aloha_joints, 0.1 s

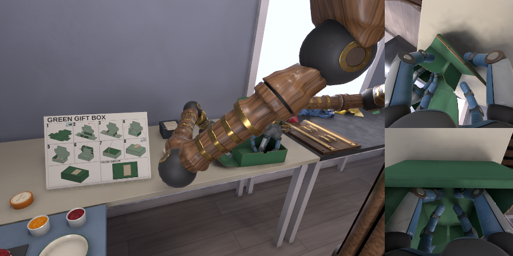R joints 45 58 -106 109 57 -76 -60, 554 -51 25, 2 19 -98, -63 77 14, 39, tips 0 -28 178, 30 0 179, 0 30 179, -30 0 179. L joints 70 44 -92 101 81 -81 -68, 581 164 69, -8 -63 -77, 9 77 -63, 102, tips 0 62 179, 59 0 179, 0 -60 179, -59 0 179. Torso joints 397. Base. Camera -239 662 632, 84 -32 -44, -34 -94 4
[1.217, 0.773, -1.609, 1.762, 1.409, -1.412, -1.192, 0.52, 0.000, 0.062, 0.179, 0.059, 0.000, 0.179, 0.000, -0.060, 0.179, -0.059, 0.000, 0.179, 0.793, 1.009, -1.853, 1.907, 0.998, -1.334, -1.045, 0.20, 0.000, -0.028, 0.178, 0.030, 0.000, 0.179, 0.000, 0.030, 0.179, -0.030, 0.000, 0.179, 0.397, 0.000, 0.000, 0.000]

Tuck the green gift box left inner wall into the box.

[1.192, 0.792, -1.590, 1.816, 1.421, -1.419, -1.121, 0.51, 0.000, 0.060, 0.179, 0.060, 0.000, 0.179, 0.000, -0.060, 0.179, -0.060, 0.000, 0.179, 0.808, 0.995, -1.869, 1.891, 0.989, -1.305, -1.065, 0.26, 0.000, -0.040, 0.183, 0.062, -0.002, 0.188, 0.000, 0.030, 0.179, -0.030, 0.000, 0.179, 0.394, 0.000, 0.000, 0.000]
